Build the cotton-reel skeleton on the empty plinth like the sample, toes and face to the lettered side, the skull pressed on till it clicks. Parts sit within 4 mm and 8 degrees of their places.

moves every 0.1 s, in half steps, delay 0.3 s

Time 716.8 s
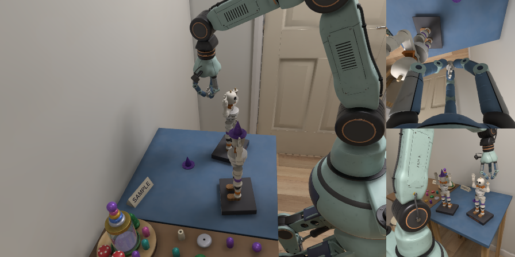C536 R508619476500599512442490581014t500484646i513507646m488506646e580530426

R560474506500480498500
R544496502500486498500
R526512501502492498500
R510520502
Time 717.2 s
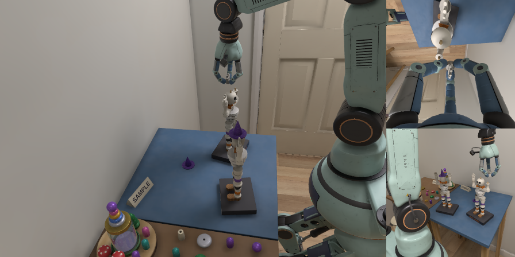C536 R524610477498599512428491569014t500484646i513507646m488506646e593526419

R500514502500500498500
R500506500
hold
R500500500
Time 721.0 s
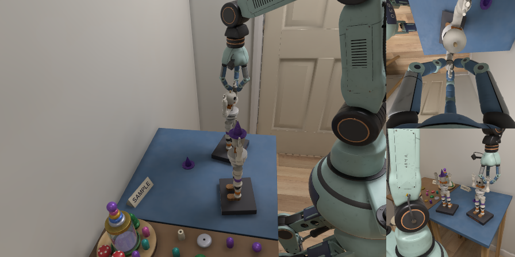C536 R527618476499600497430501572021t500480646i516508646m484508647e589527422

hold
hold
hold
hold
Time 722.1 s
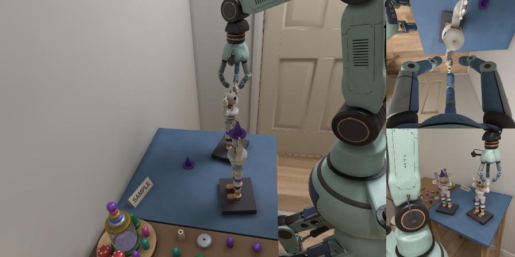C536 R527611476497600500430497571046t500468646i526515646m473515647e592526419

R503452486531490517500
R503466486531490517500
R503484484531492515500
R503498484531492515500
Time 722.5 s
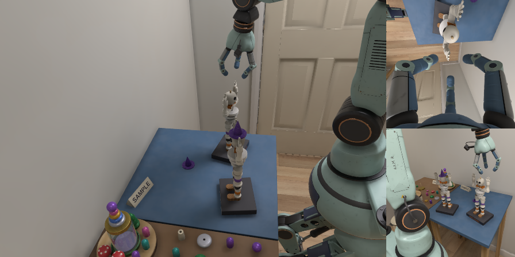C536 R528599474485597521427474564055t500464646i531518646m469518647e606525409

R503510486529492515500
R504518488527492515500
R504518490522494511500
R502516492516496509500
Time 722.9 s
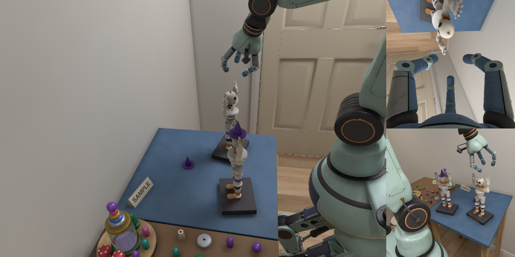C536 R528598471473587541428453551055t500464646i531518646m469518647e620526404

R494522504
R487530517
R483534523500500500500
R485532521
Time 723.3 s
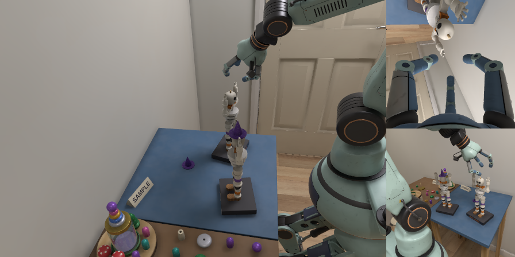C536 R528602470465579551430442542055t500464646i531518646m469518647e626527405

R489524514
R490516510
R492506506
R492502502
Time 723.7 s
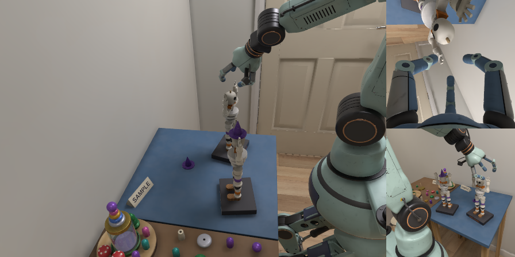C536 R524608474465579550430442542055t500464646i531518646m469518647e618526406

R494500500
R494500500
hold
hold
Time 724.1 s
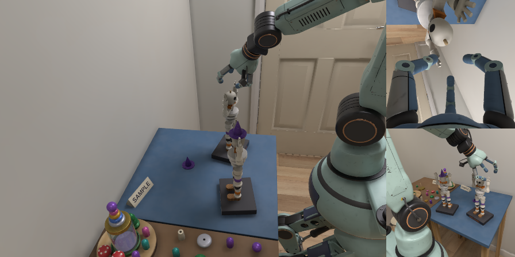C536 R523609475465579550430442542055t500464646i531518646m469518647e616525407

hold
hold
R506500500
R510498498
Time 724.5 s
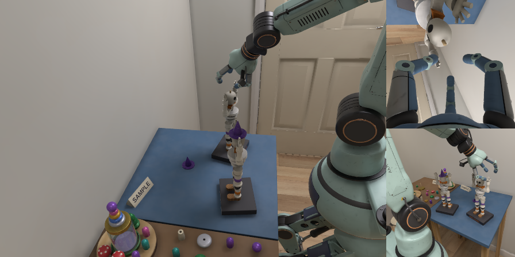C536 R522609475465579550430442542055t500464646i531518646m469518647e616525408

R514488491
R515480485
R517472481
R517466479
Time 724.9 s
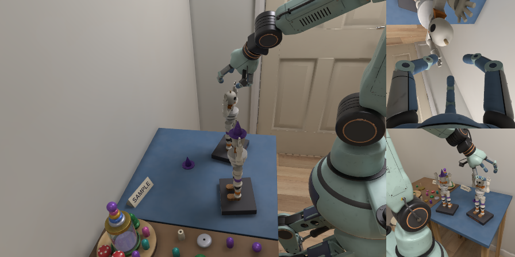C536 R524608474465579551430442542055t500464646i531518646m469518647e618526406

R513470481
R509478486
hold
hold
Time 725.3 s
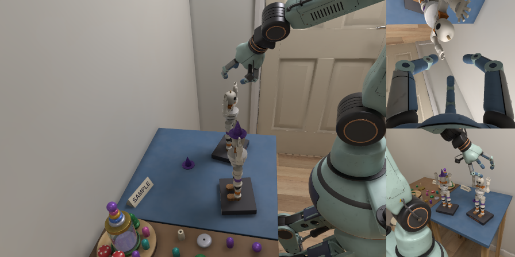C536 R528602470465579551430442541055t500464646i531518646m469518647e626527405

R500500500
hold
hold
hold
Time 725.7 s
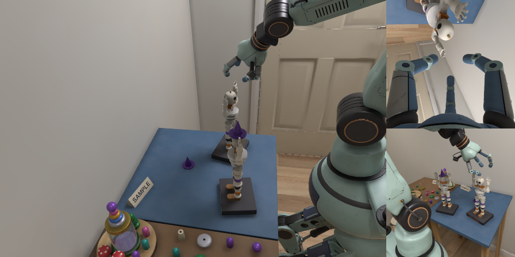C536 R528600469465579551430442542055t500464646i531518646m469518647e627527404

R486500495496498496500t500505500i495497500m505497500
R470498489492496492500t500511500i490494500m510494500
R445498482485494487500t500511500
R427500473479492481500t500501500i497498499m504498499
R415508467475490479500t500504499i494497498m507496498
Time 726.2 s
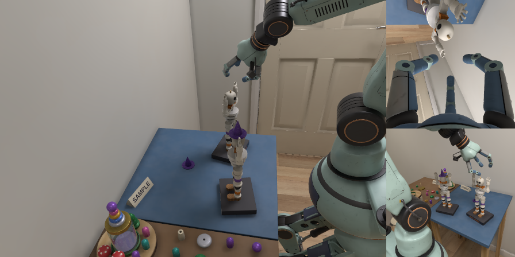C536 R526600468466581549428445542051t500466646i529517646m471516647e624526406

R411516468475490479500t500501500i499500500m502499499
R413528468475490479500t500505499i495497499m506497498
R415542467475492479500
R417554469475492481500t500500501i500500501m500500501
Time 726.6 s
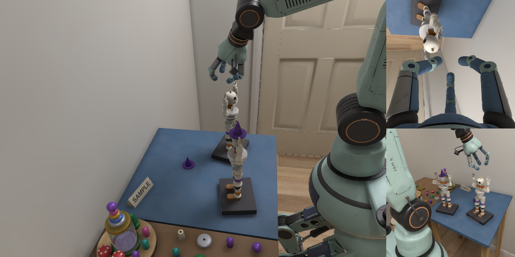C536 R510601462476591533419462545033t500474646i521512645m480512646e603525415

R423564473477492483500t500502500i497499500m502499500
R431572475479492485500t500499501i500500501m499501501
R437580477481492487500i502501501m497502501
R451588482486494489500t500499501
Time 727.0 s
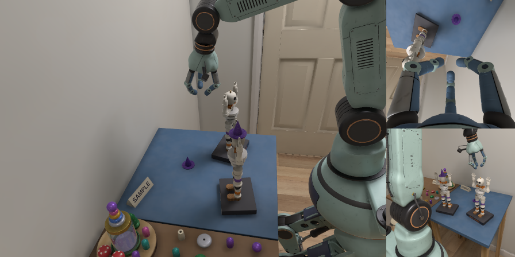C536 R492611455490598514412484545028t500476646i519511646m483510645e577530423

R467596487490496492500
R484600493
R496602498
R502604500
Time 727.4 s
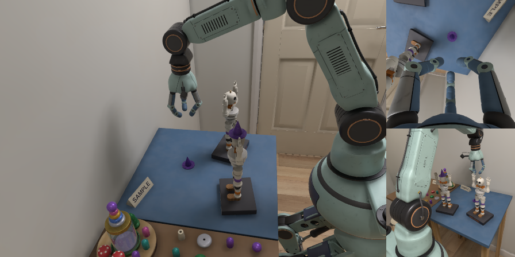C536 R480630450500600502409499542030t500476647i520512647m480512646e558540428

R502602500
R500592500
R500576500
R500552500
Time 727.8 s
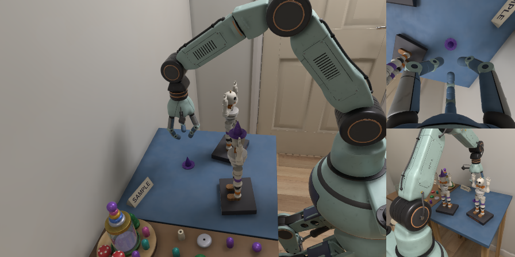C536 R479652449501600500409500541031t500476647i521512647m480512646e550546430

R500532500
R502516500
hold
hold
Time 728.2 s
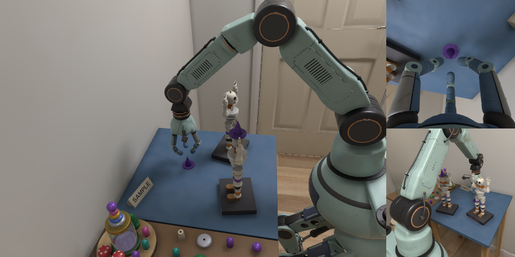C536 R479667449500600500409500541031t500476647i521512647m480512646e545551431

hold
hold
R498514500
R498530502
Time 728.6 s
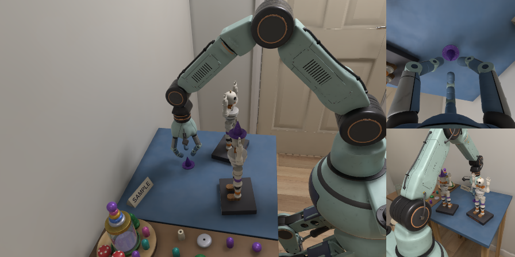C536 R479668449500600500409500541031t500476647i521512647m480512646e545551431

R500542502
R500546500
R500536500
R500522500
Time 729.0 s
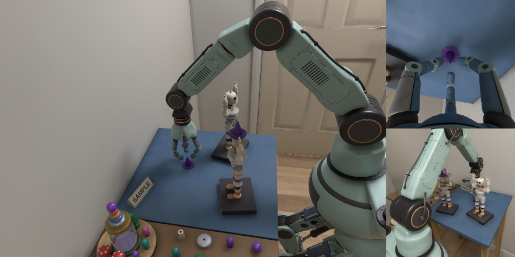C536 R479674450500600500409500541031t500476647i521512647m480512646e542554432

R500510500
hold
hold
Rt500506500i496497500m504498500
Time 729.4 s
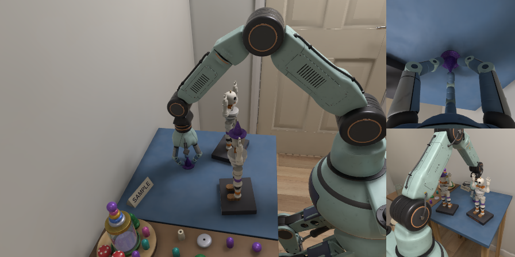C536 R479679450500600500409500541031t500476647i521512647m480512646e540557433

hold
Rt500506500i495497500m504498500
Rt500506500i495498500m504497500
Rt500506500i495498500m504497500
Rt500506500i495497500m504497500
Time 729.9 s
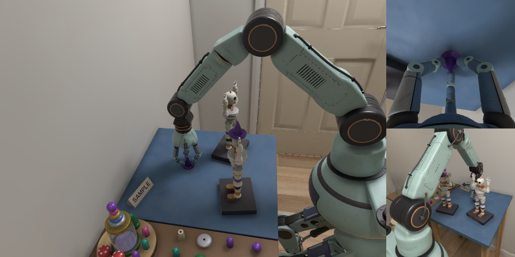C536 R479679450500600500409500541023t500481647i518510647m483510646e540557433

Rt500500499i500499499m504498500
Rt500504498i496497498m503499499
Rt500509495i490494494m508495495
Rt500512495i486492493m511494493
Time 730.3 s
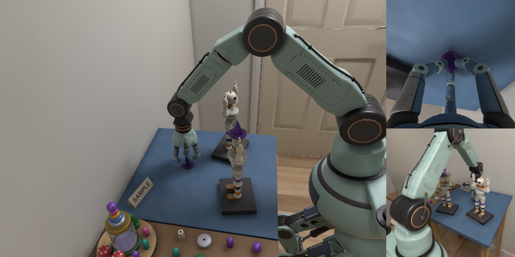C536 R479679450500600500409500541015t500486648i514509648m486508647e540557433

Rt500510495
Rt500509496m510494494
hold
hold
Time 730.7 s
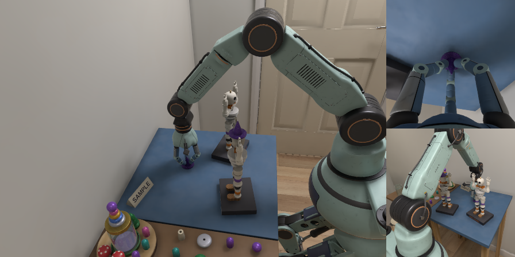C536 R479679450500600500409500541012t500488646i513508647m487508646e540557433

R500484500
R500462500
R500434500
R500410500
R500396500
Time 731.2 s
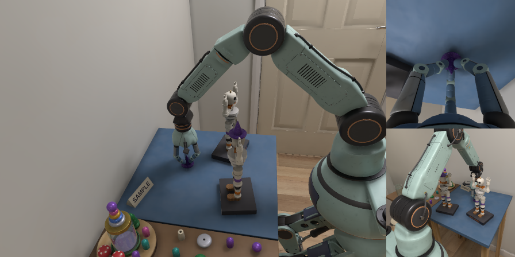C536 R479675450500600500409500541012t500487646i513508647m487507646e542555432

R500392500t500510495i487492493m511494494
R500392500t500511495i485491492m513493493
R504392502t500512494i484490491m514492492
R514394505t500513493i483490489m515491491
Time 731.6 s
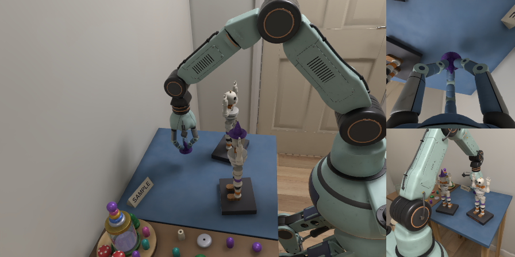C536 R479654450500600501409499541012t500487646i513508647m487507646e551546430

R528398511498502498500
R543406516i483490490
R555410522
R561414524500502498500
